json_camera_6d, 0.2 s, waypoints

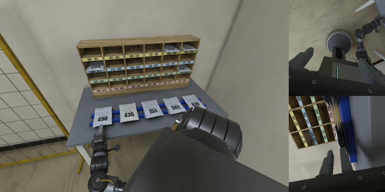R -251 188 697, -23 -62 75, 0 77 64, 17. L -274 117 33, 0 78 63, 55 -53 65, 110. Base. Head -57 39. Camera 1401, 0 -78 -63
{"right": {"position": [-0.251, 0.188, 0.697], "rotation": [0.974, -0.142, 0.176, -0.003, 0.771, 0.637], "gripper": 0.017}, "left": {"position": [-0.274, 0.117, 0.033], "rotation": [-0.835, -0.346, 0.428, 0.551, -0.526, 0.648], "gripper": 0.110}, "base": [0.000, 0.000, 0.000], "head": [-0.986, 0.680]}

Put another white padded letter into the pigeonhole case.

{"right": {"position": [-0.254, 0.187, 0.712], "rotation": [0.978, -0.130, 0.163, -0.002, 0.776, 0.630], "gripper": 0.017}, "left": {"position": [-0.274, 0.117, 0.033], "rotation": [-0.835, -0.346, 0.428, 0.551, -0.526, 0.648], "gripper": 0.110}, "base": [0.000, 0.000, 0.000], "head": [-0.986, 0.680]}
